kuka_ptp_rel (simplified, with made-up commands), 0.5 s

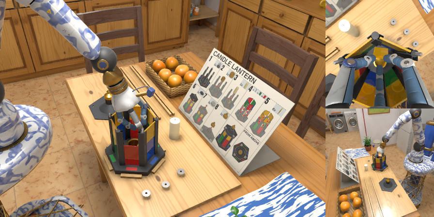R joints 27 15 -19 127 0 17 136, 359 -326 153, 20 -32 -93, -98 -2 -20, 22, tips 0 -19 146, 16 9 146, -17 9 146. Torso joints 499. Base. Camera -147 -806 763, 63 48 -61, 62 -78 3

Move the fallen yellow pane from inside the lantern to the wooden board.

PTP_REL {A1 0.41, A2 1.73, A3 0.61, A4 0.36, A5 0.96, A6 -1.54, A7 -0.49}
